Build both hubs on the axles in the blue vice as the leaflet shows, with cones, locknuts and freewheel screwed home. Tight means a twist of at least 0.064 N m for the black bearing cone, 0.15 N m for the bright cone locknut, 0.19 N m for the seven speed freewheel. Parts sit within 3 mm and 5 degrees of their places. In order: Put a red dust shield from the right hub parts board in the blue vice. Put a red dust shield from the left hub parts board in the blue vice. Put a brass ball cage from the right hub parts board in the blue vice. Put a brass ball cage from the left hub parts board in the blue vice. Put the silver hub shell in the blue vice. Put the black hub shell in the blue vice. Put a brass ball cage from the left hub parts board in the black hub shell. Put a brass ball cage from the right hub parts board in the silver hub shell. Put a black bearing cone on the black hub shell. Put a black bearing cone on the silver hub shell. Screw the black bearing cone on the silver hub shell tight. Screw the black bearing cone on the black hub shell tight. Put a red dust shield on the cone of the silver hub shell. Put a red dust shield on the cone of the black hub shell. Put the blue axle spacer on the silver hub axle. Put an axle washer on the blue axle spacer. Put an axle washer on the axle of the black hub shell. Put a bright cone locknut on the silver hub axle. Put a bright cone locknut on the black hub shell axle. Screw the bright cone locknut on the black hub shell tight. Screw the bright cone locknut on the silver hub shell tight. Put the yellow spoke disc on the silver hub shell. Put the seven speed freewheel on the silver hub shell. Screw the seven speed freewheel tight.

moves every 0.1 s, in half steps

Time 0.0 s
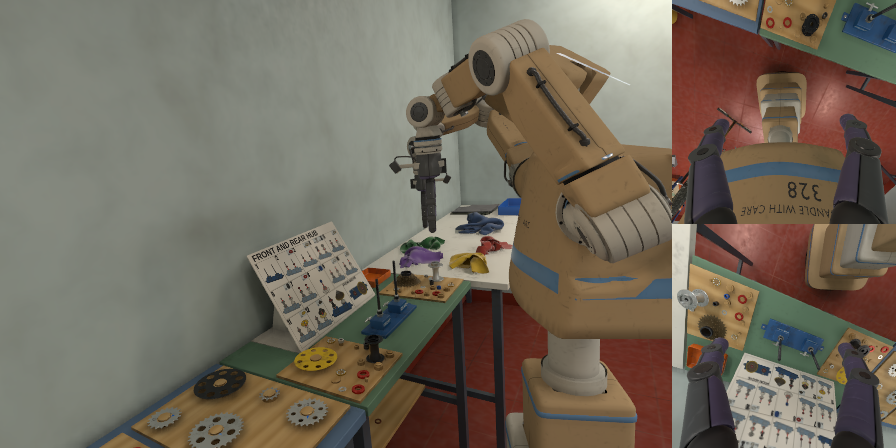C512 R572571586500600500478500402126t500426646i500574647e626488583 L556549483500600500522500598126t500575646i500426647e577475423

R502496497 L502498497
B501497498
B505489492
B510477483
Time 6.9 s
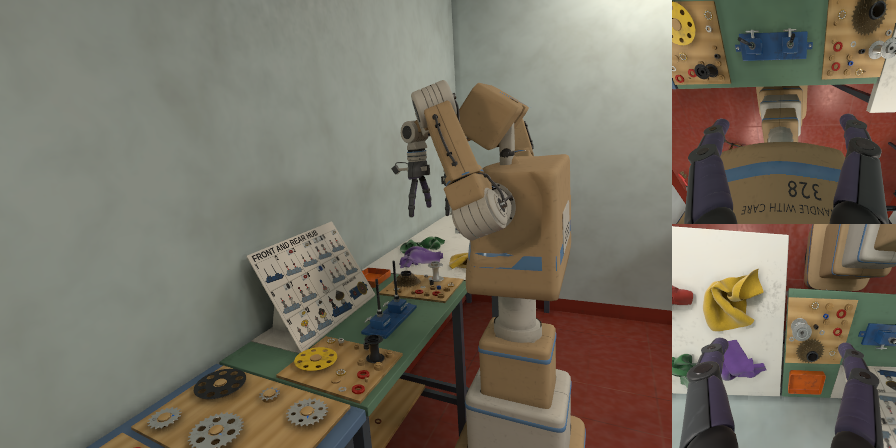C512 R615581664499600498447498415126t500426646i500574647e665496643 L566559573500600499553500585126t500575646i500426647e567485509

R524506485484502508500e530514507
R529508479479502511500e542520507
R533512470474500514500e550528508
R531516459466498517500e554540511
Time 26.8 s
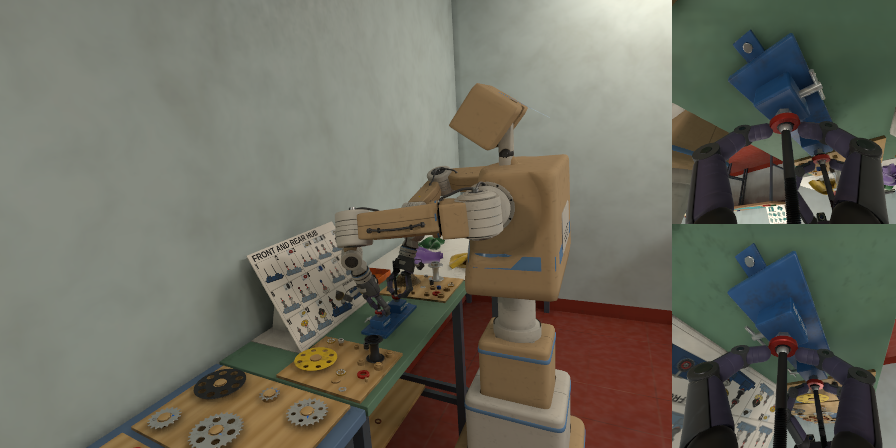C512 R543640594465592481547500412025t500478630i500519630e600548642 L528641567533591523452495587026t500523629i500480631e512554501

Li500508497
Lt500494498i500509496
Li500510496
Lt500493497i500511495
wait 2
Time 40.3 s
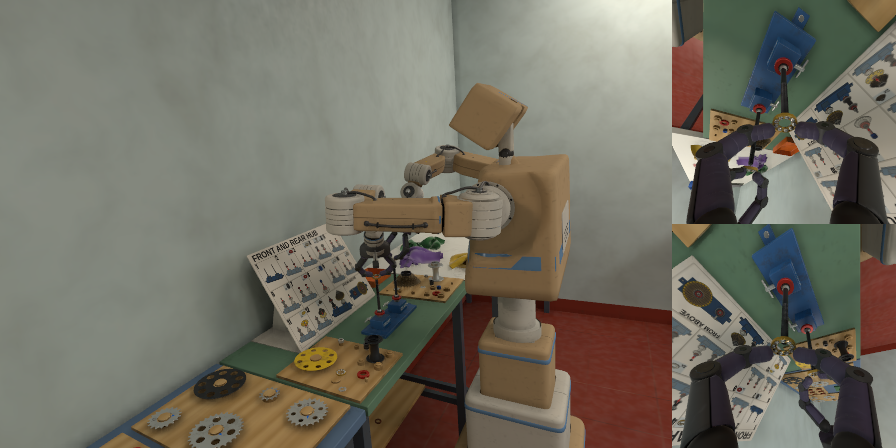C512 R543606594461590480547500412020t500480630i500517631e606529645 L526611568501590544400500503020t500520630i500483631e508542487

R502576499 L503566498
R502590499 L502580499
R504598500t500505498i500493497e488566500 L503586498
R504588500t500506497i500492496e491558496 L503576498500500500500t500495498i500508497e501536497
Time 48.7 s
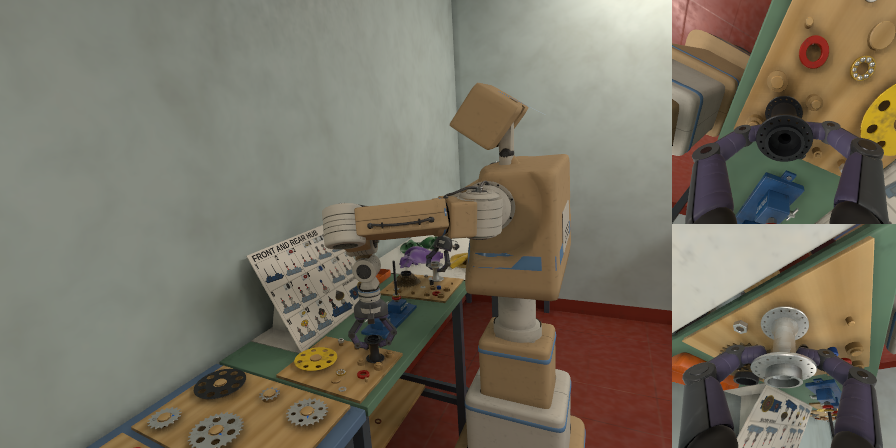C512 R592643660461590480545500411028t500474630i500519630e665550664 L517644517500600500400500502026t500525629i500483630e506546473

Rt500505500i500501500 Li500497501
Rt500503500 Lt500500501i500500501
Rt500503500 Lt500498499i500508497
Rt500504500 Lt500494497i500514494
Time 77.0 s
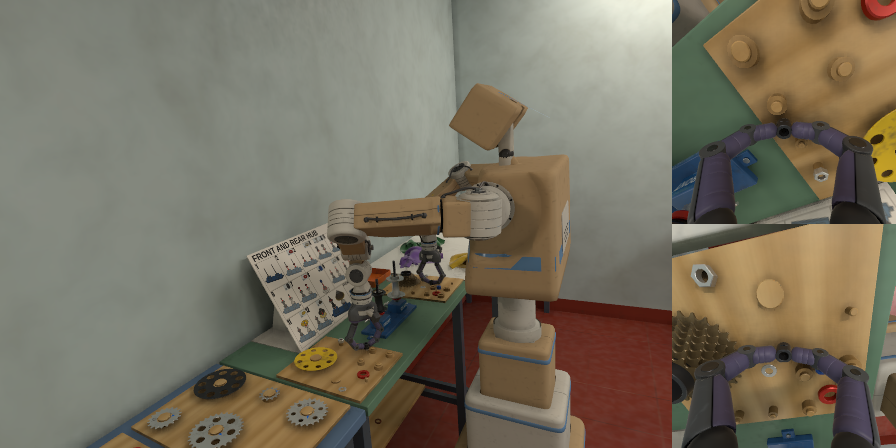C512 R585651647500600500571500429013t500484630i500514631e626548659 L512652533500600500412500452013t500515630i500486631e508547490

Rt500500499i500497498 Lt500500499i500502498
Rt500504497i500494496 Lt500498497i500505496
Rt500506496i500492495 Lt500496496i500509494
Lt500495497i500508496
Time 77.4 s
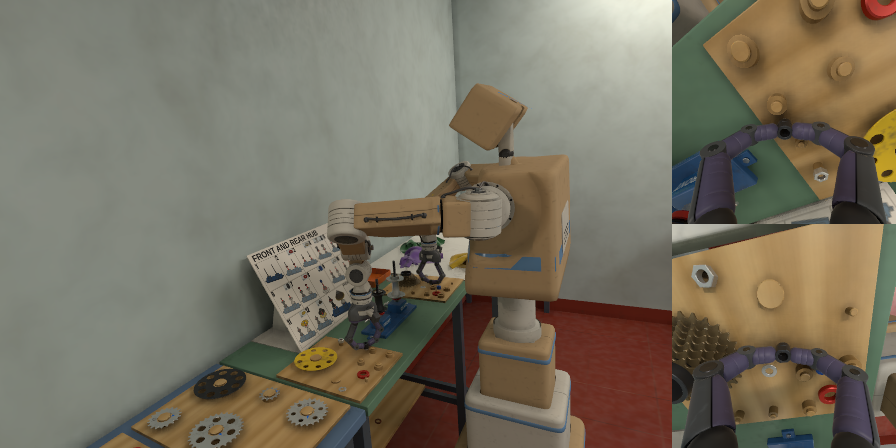C512 R585652647500600500571500429012t500484629i500513629e626548659 L512652533500600500412500452011t500515629i500487629e508547490

Rt500506498i500491496 Lt500494498i500509496
hold
hold
Ri500490495 Li500510495
L502496499
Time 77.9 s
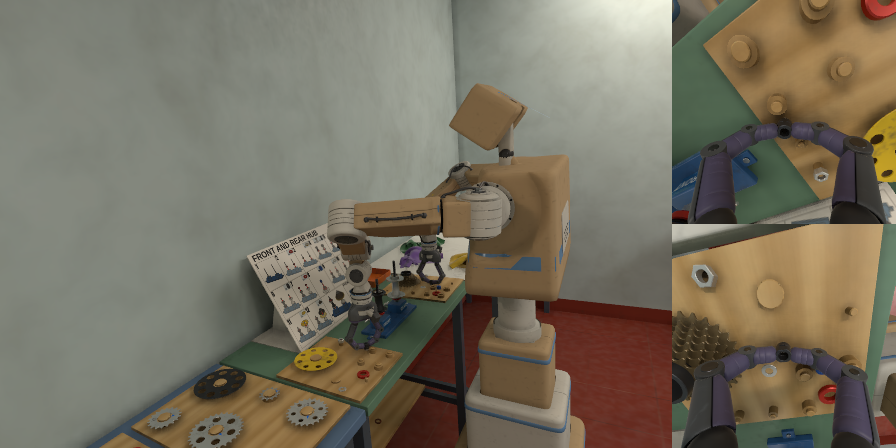C512 R585651647500600500571500429011t500485629i500513630e626548659 L512652533500600500412500452011t500515629i500487630e508547490

R502488499 L502488499
R501474497 L502476499
R500456496 L502458499
R496442490 L505442504500502500500
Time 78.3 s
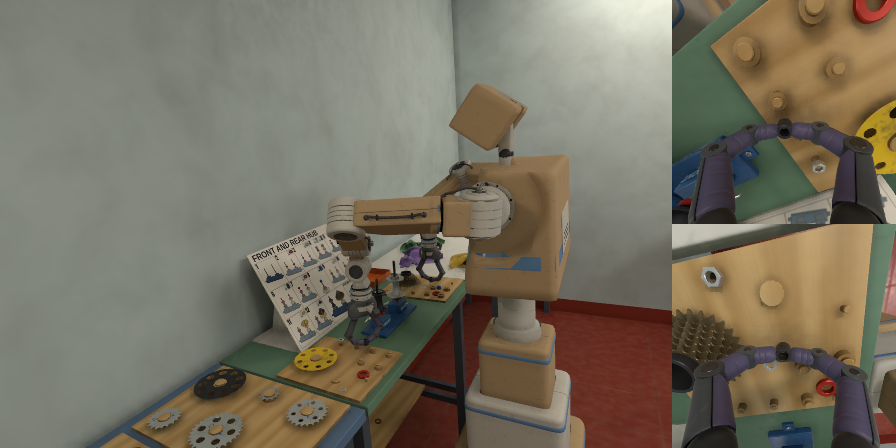C512 R585647647500600500571500429011t500485629i500513630e627545660 L512647533500600500412500452011t500515629i500487630e508544489

R481430470500504500500 L513424520500512500500
R464426447500508500500 L521412541500522500500
R450424432499510498500 L527408554499528498500e524434546
R447428427501512497500 L530410559497530499500e530436552
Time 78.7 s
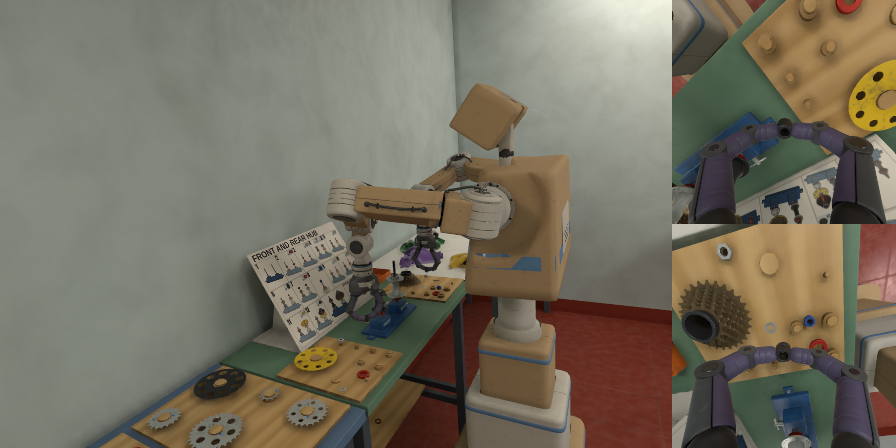C512 R578633638500600500567500426011t500485629i500513630e622538657 L515631540500600500407500463011t500515629i500487630e511533494

R445428424502512499500e433456454 L530408562500532500500
R445426421500512500500e437442445 L532406562500534500500
R445426424499512498500e441442440 L530406562500532500500
R446428425499512498500e448444436 L530412559499530498500
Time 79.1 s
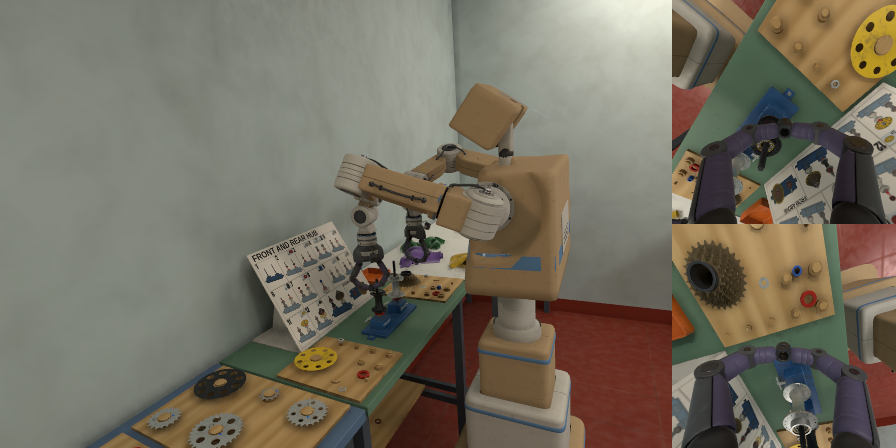C512 R567618623500600501561500420011t500485629i500513630e609527646 L521612553499600500401499486011t500515629i500487630e518521503

R445426424498512501500e451446429 L527422558500530500500
R445428424500512500500e456452426 L524442553500526500500
R445428424500512500500e459454420 L517476541500516500500
R446430425500512500500e463458415 L509506525
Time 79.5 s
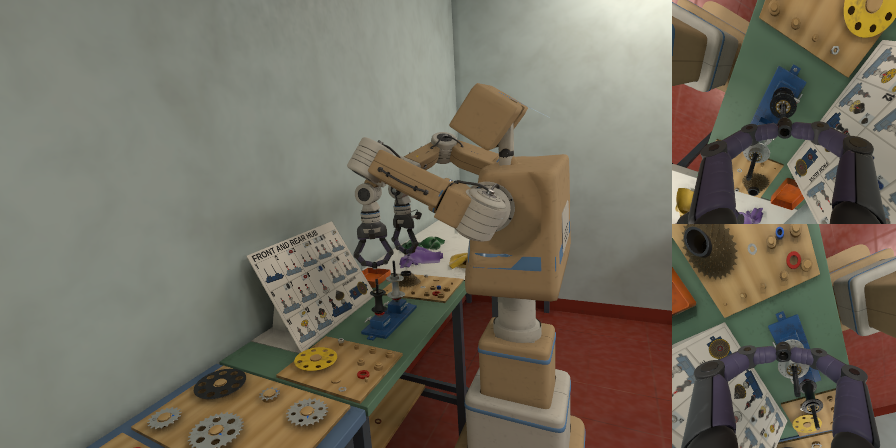C512 R555604607501600501553500415011t500485629i500513630e600516631 L526601565500600500400500503011t500515629i500487630e527514512

R449440430498512501500e468468419 L503514512
R453456437498510501500 L502510503
R466486458
R475510476
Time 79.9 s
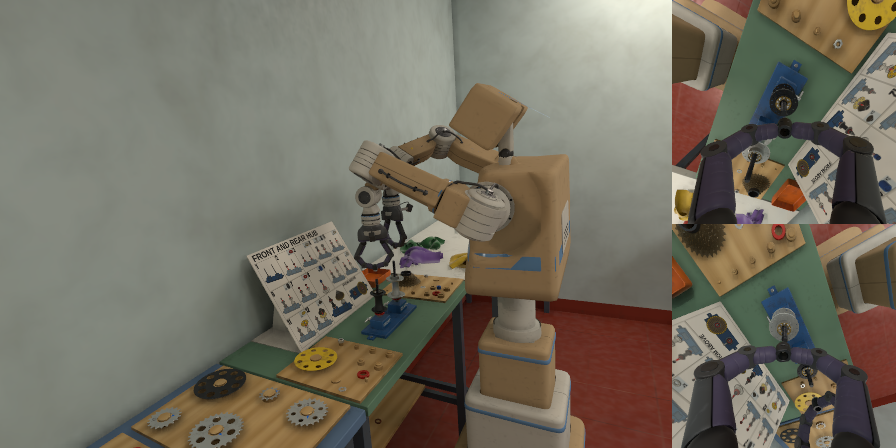C512 R545595595501600500548500412011t500485629i500513630e594512616 L526603566500600500400500503011t500515629i500487630e528516514

R489516490
R496508498
hold
hold
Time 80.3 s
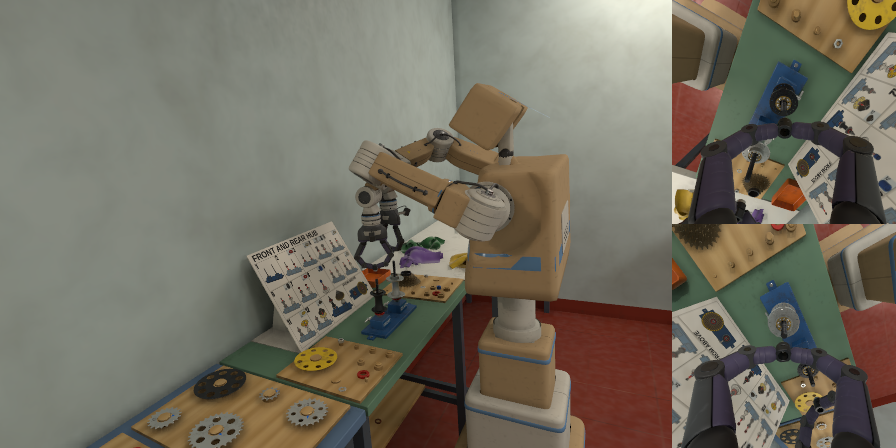C512 R543598594500600500548500412011t500485629i500513630e593514614 L526603567500600500400500503011t500515629i500487630e528516514

hold
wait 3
R504498500
R506500501
hold
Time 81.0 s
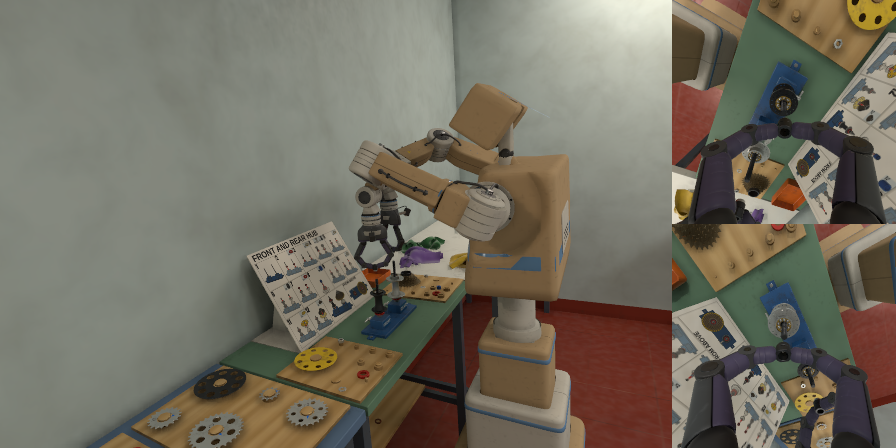C512 R544598594500600500548500412011t500485629i500513630e593514615 L526603566500600500400500503011t500515629i500487630e528516514

R504498500
hold
hold
R502508496 L502508499502500499500
R502518496498502501500 L504518500503500498500
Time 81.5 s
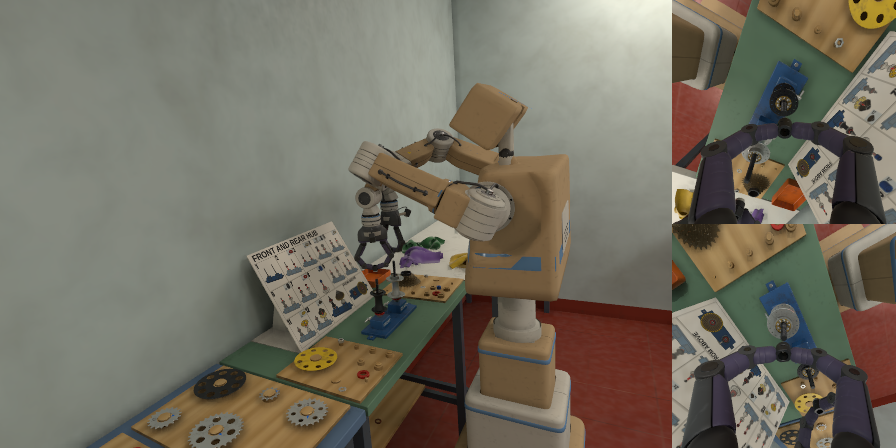C512 R544599594500600500548500412011t500485629i500513630e593514615 L526604567500600500400500503011t500515629i500487630e527516514

R501526497497500502500 L504526500504500500500
R502526499497500502500 L504526500504500500500
R503522498 L503522498503500498500
R503514498 L503516498
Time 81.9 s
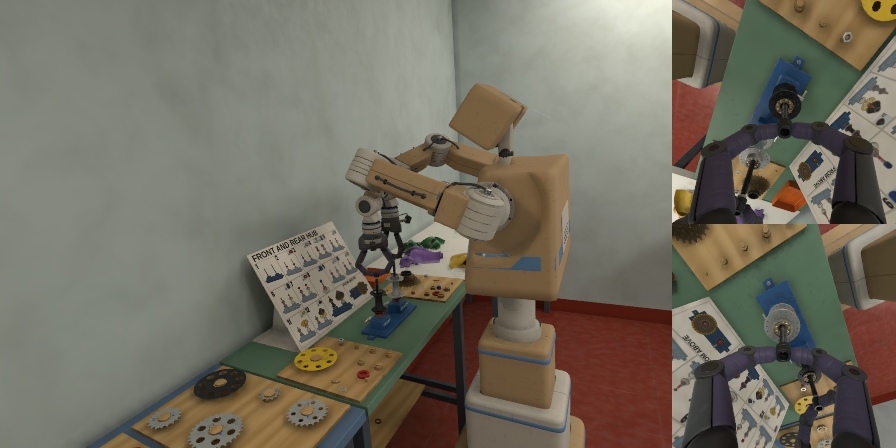C512 R543605594499600498547498412011t500485629i500513630e592518617 L526610567502600503400502503011t500515629i500487630e525520513

R503508498 L503510498
R503504498 L503504498
hold
hold
hold
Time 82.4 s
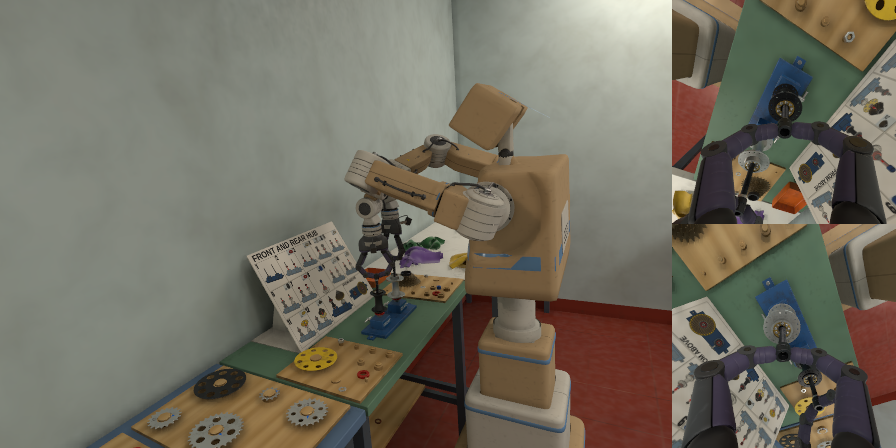C512 R543606594499600498547499412011t500485629i500513630e591519618 L526611567502600503400502503011t500515629i500488630e524521513

R503508501 L502508499
R504518500 L502520499
R503532498498500501500 L502532499
R503542498 L503536498
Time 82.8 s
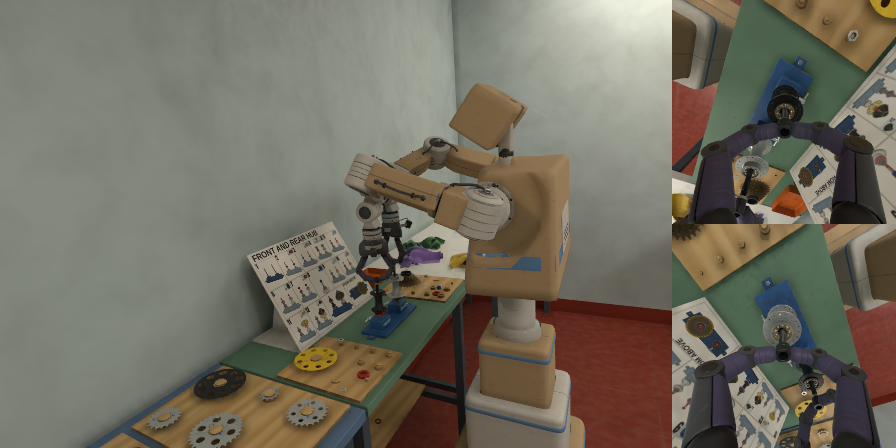C512 R543610594499600498547498412011t500485629i500513630e591521618 L526615567502600503400502503011t500515629i500488630e524524514

R503542501 L503532498
R503534501 L503522498
R503522498 L502512499
R503516498 L502506499
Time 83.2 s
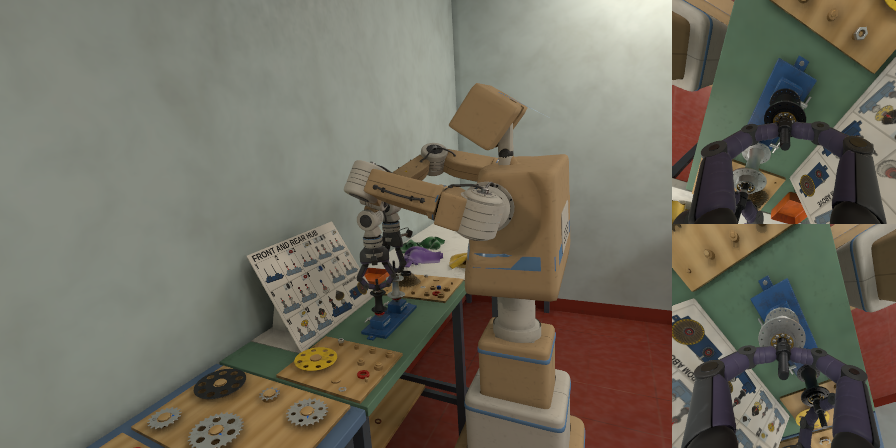C512 R543617594499600497547498412011t500485629i500513630e589526619 L526621567502600503400502503010t500515630i500488630e523527515

R503510498
hold
hold
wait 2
R503502498503540498500t500509496i500486491 L503500498498538504500t500491495i500513493
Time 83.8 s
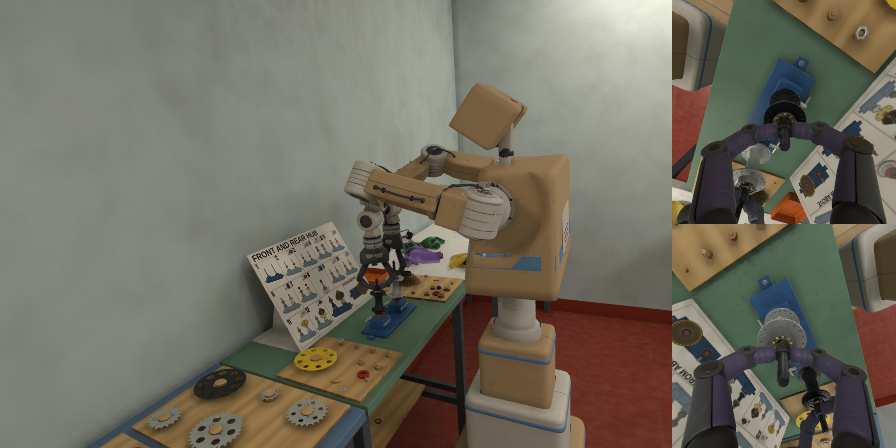C512 R543619594499600497547498412011t500485629i500512630e589527619 L526621567502600503400502503011t500515629i500488630e523527515

R503502498505580497500t500510496i500485491 L504500500494578506500t500490495i500514493
R503500498503600498500 L504500500496596505500i500515492
R503500498501602497500e494512494 L503500501497598502500e521480515
R503502498499600498500e497504495 L503500501498598501500t500490494
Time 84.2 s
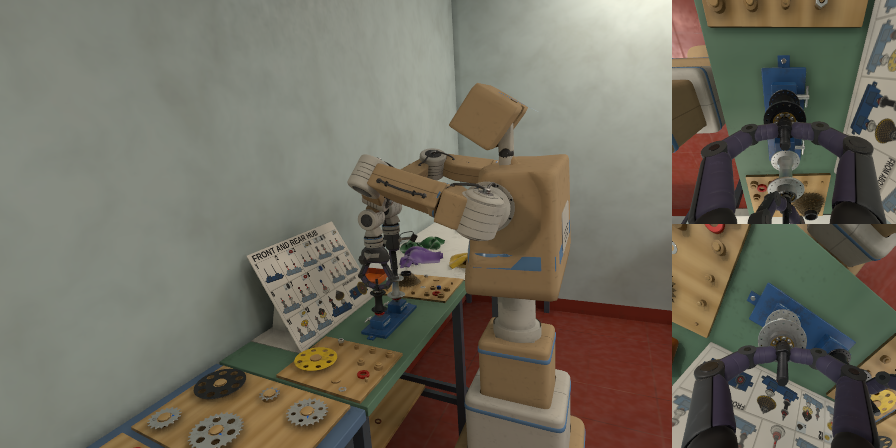C512 R543619594500600500487500401011t500485629i500512630e588530618 L526621567500600500419500558010t500514629i500487630e527524517

R503502498500600500500i500484490e498504497 L503500501500598500500
R505500497500602500500e498506501 L503500501500598500500e508494505
R505500497500602500500e499502498 L503500501501598502500
R505502497498602501500 L503500501501598502500e499504503
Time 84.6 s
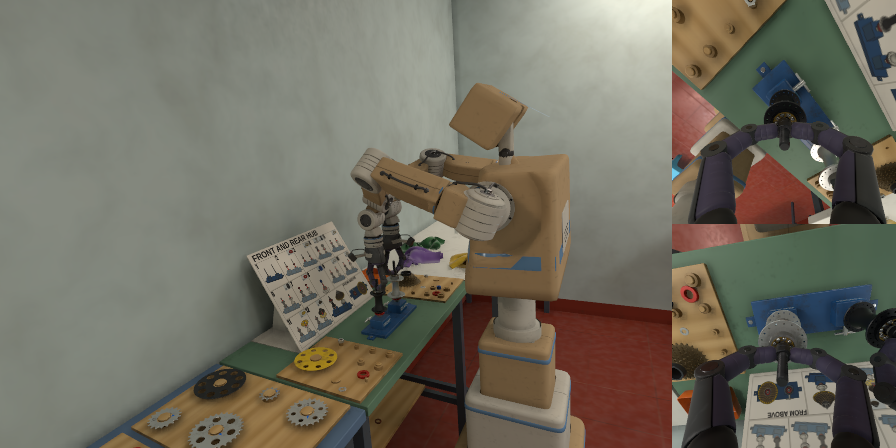C512 R543619594500600500426500433011t500485630i500512630e588530618 L526621566500600500474500597010t500514629i500487630e529521518

R505502497498602501500t500507497i500488493e498502497 L503500501500598500500t500493496i500512494
R505502497497600499500t500502499i500495498 L504500502500598500500t500498499i500504499e499506503
R505500497499594498500t500499500i500501500e498504497 L504500502502592499500t500501500i500499500
R505500497500562500500t500496500i500503500 L504500502502560499500t500504500i500497500e498506501
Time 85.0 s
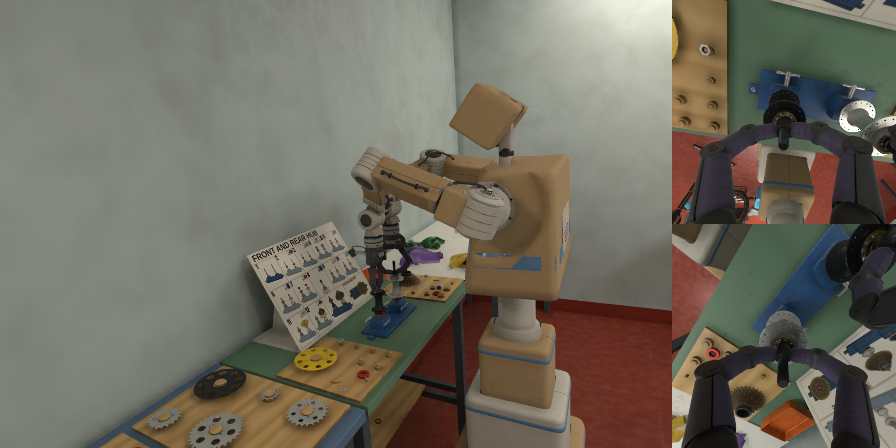C512 R543619594500600499401500489011t500485629i500513630e588530619 L526621566500600500534500594011t500514629i500486630e529521518

R503500498500518500500t500495500i500505500 L503500501500516500500t500505500i500496500
R504498500500458500500 L503498501500458500500e486522497
R503498498500412500500t500499500i500503500 L503498498500412500500
R502496499500386500500 L502498496500386500500
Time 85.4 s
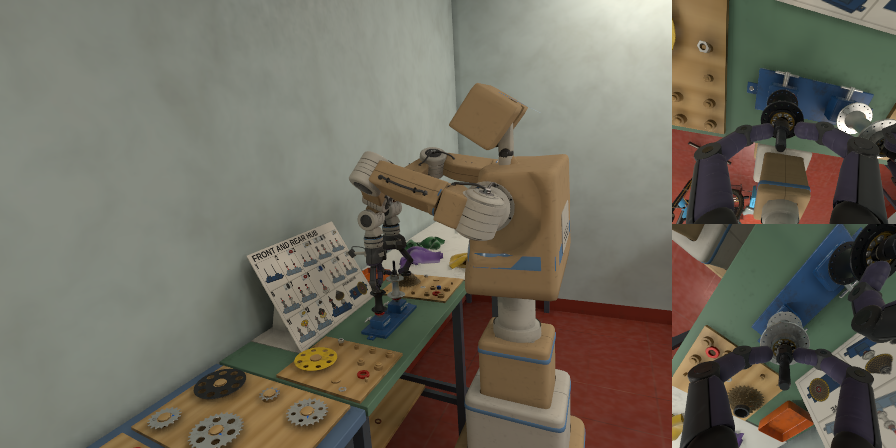C512 R544619594500600500403500477021t500480629i500518630e588528618 L526621567501600500521500598020t500519629i500482630e527524518

R502496499500384500500i500501501 L501498497500384500500
R503496501500384500500 L502498499500384500500i500499500
R504498500500382500500 L502496499500382500500e494520502
R502498499500380500500 L503496498498380501500t500500501
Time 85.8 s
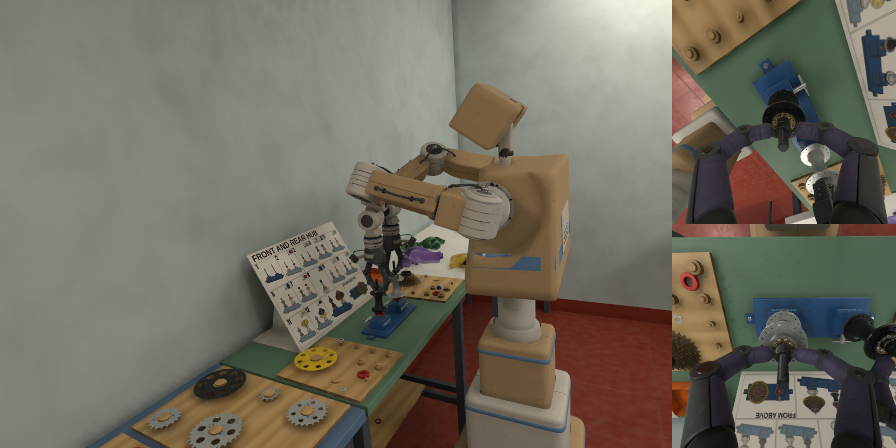C512 R544619594501600500451500413021t500481630i500519631e588524616 L526621567500600501442500581021t500519629i500481630e524529517

R502498499500382500500 L503498498498382501500
R503496501500384500500 L502498499500384500500e496516500
R503496501498382501500e501494494 L501498497500382500500e498506501
R504496500500382500500e500502500 L501498497500382500500e502500503
